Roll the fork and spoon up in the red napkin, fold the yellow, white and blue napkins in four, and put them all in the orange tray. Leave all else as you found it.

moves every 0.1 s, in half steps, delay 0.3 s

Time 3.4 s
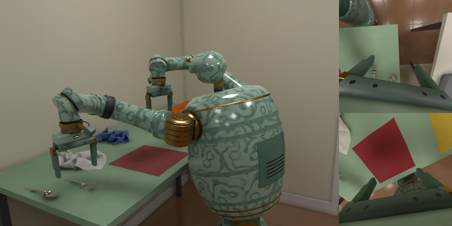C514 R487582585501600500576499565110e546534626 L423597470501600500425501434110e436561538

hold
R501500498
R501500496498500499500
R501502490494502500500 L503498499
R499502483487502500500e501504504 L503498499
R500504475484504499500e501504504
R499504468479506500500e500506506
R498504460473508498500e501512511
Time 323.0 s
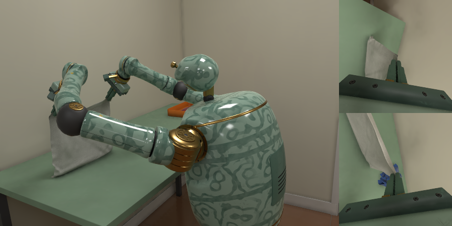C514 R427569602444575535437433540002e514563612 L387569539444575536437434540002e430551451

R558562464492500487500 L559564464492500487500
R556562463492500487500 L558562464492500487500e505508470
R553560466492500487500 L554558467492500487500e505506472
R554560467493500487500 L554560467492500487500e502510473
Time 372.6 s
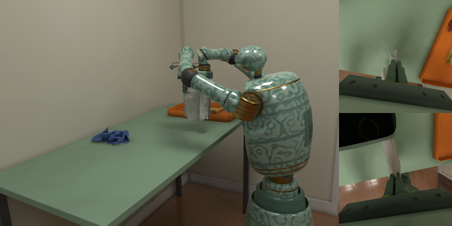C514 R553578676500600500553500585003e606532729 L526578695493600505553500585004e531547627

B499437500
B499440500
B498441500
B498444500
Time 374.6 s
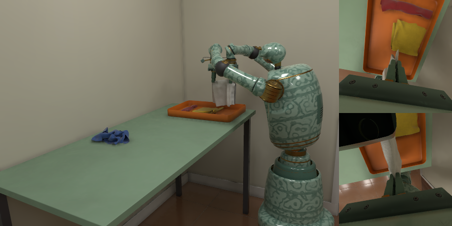C514 R604578755500600500553500585003e655532806 L577578774493600505553500585004e580547703

hold
hold
hold
hold
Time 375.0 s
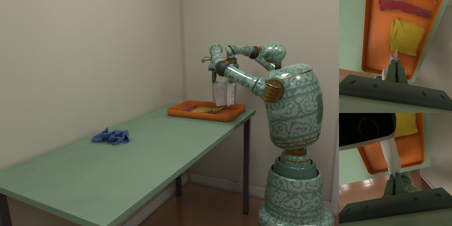C514 R604578755500600500553500585003e656532806 L577578774493600505553500585004e581547703

hold
hold
hold
hold
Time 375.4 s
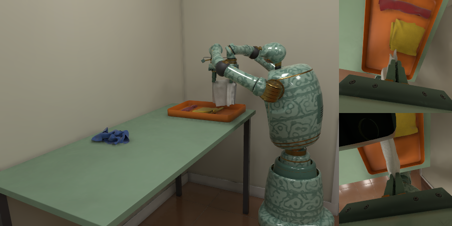C514 R604578755500600500553500585003e655532806 L577578774493600505553500585004e581547703

hold
hold
hold
hold
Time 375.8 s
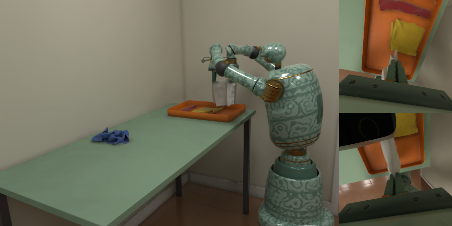C514 R604578755500600500553500585003e655532806 L577578774493600505553500585004e581547703

hold
hold
hold
hold
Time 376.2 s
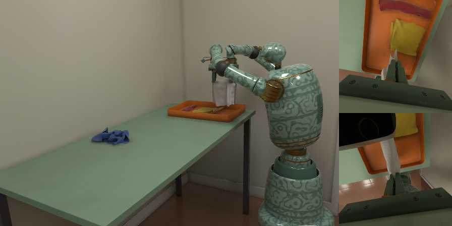C514 R604578755500600500553500585003e655532806 L577578774493600505553500585004e581547703

hold
hold
R498500493 L498500493
R479504460 L478504462
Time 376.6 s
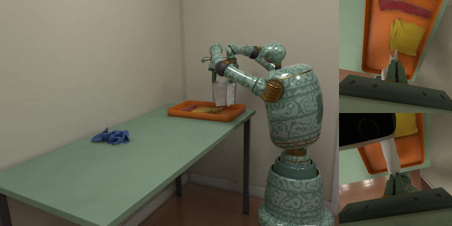C514 R604578755500600500553500585003e655532806 L577578774493600505553500585004e581547703

R460508427 L460510429
R453516416 L453516416
R460522427499502502500 L460522427498500499500
R471530447494502505500 L471530447495500503500
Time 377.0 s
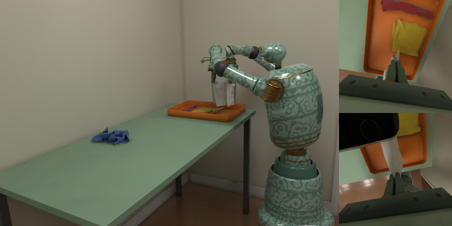C514 R600579748500600500553500585003e650532799 L573579768493600505553500585004e575548696

R476538457491500508500 L476540457490500505500
R481550467489500507500 L479548466489500507500
R488558477489500507500 L486554477489500507500
R499566496487500508500 L499566497487498508500
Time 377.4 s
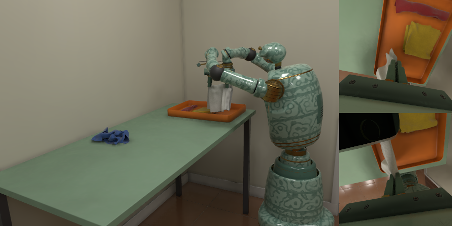C514 R593585736498600497553503584003e642536791 L566585755491600502553503585004e568552684

R512568516484500510500e502558566 L512570516485498508500
R521566532487500508500 L521566532487498508500
R526558538489500507500 L525556539489500507500
R529552541492500506500 L527550540492500506500
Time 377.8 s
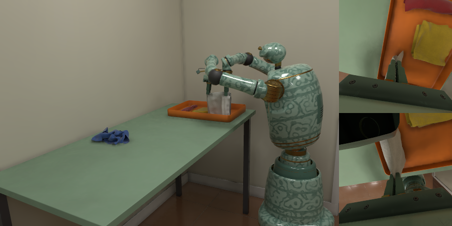C514 R592599734493599489553514584003e640545798 L565599753486599493552514584004e567558686

R532550546492500504500 L528548544492500506500
R532550546492500504500 L529548547492498506500
R532550546492500504500 L531550548494498506500
R530548543492500504500 L530548545494500506500
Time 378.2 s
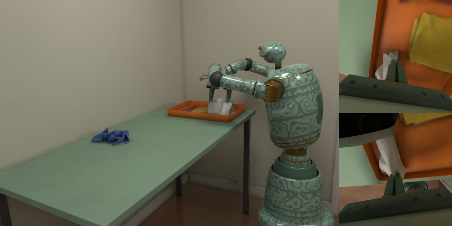C514 R597610743488598482552522583003e646555812 L570610762481597486551522583004e572563698

R529546541492500504500 L527544542494500506500
R528540538492500504500 L524538537494500505500
R525534535495500503500 L523534534497500503500
R522528530496500501500 L520528531497500503500
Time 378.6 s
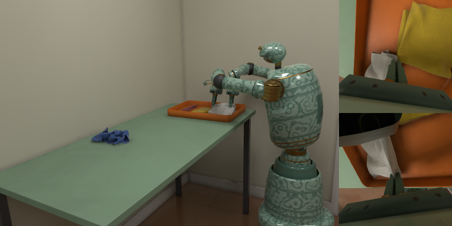C514 R604622754484596476551529581003e655565824 L577622773477595479549530582004e579569711

R521526527496500501500 L518526529497500503500
R519524527497500503500 L516524528497500503500
R517522524497500503500 L516522524
R512514514 L510512514499500502500
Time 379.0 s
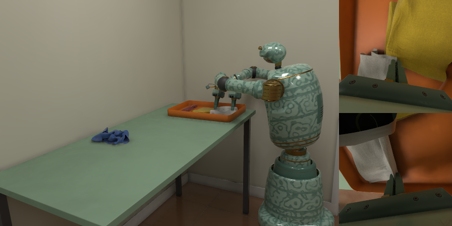C514 R608628760482594472551533580003e664572830 L581628779476594476548533581004e587573719

hold
hold
hold
hold
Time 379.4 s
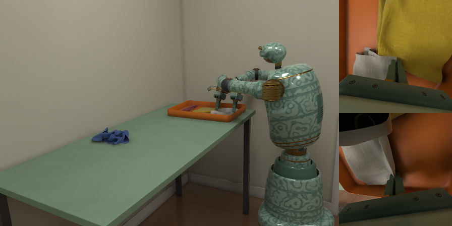C514 R610630763481594471550534579003e668575833 L583630782475594475548534581004e592576723

R506496508506500495500 L503494509505500497500
R510492516511500493500 L509492519510502495500
R510490520511500493500 L509492524513502493500
R512492521511500493500 L512492523513500493500
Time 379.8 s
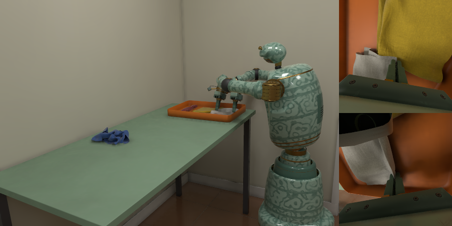C514 R611630764483595474551531580003e668574833 L584630783476595477548532582004e592576723

R512496521513500492500 L510496522513500493500
R514498521513500492500 L512498523514502494500
R513498519513500492500 L512500521515502492500
R515500519513500492500 L512500521513502492500
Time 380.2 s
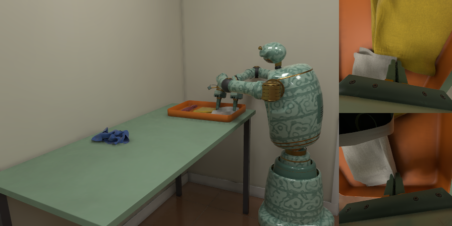C514 R613629768487597480552523582003e668570833 L586629787481597485550523583004e593576723

R513502519513500492500e493490496 L510504520513502493500
R513504519511500491500e496496499 L510504520513502493500
R509502511 L507502513
R505498504
